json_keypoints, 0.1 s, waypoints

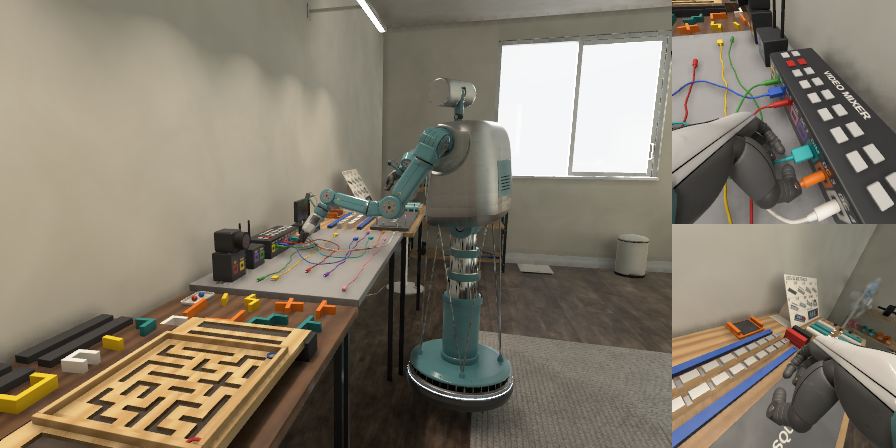R 541 -235 188, 33 27 -90, 64 -77 0, 9, tips 18 30 106, 18 64 108, 6 43 74. L 568 450 36, 65 -11 -75, 32 -85 41, 10, tips 17 -29 106, 18 -65 108, 7 -44 74. Base. Camera -670 1859 436, 59 -79 -18, -80 -59 0
{"right": {"points": [502.0, -267.5, 296.6, 531.9, -223.8, 187.9, 550.6, -246.0, 188.0], "thumb": [17.6, 29.9, 106.1], "index": [17.5, 64.3, 108.1], "middle": [6.3, 43.5, 74.3]}, "left": {"points": [489.3, 463.5, 126.2, 572.4, 437.1, 42.4, 562.7, 462.9, 30.1], "thumb": [17.2, -29.0, 106.2], "index": [17.6, -64.5, 107.8], "middle": [6.6, -43.9, 74.3]}, "base": [0.0, 0.0, 0.000]}

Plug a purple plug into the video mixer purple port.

{"right": {"points": [501.9, -267.2, 296.0, 532.1, -223.2, 187.5, 550.7, -245.5, 187.5], "thumb": [17.7, 29.6, 106.2], "index": [17.4, 65.0, 108.2], "middle": [6.2, 43.4, 73.7]}, "left": {"points": [491.0, 465.3, 120.6, 574.2, 438.6, 36.9, 564.3, 465.1, 24.3], "thumb": [16.0, -29.2, 106.1], "index": [17.3, -65.1, 107.7], "middle": [6.6, -44.1, 73.2]}, "base": [-0.1, 0.1, 0.000]}
